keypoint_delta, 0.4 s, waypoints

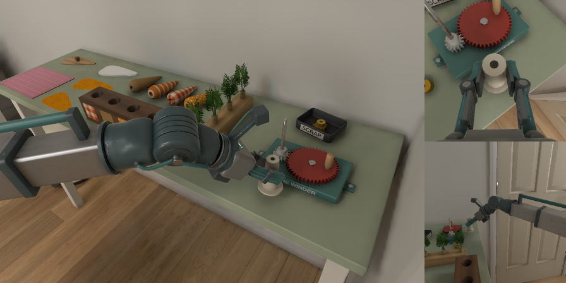R 89 412 403, 71 65 28, 36 0 -93, 29. Base. Camera 492, -4 63 77, 100 7 0

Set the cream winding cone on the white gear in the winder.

R513407529503500495498499510 B500500500
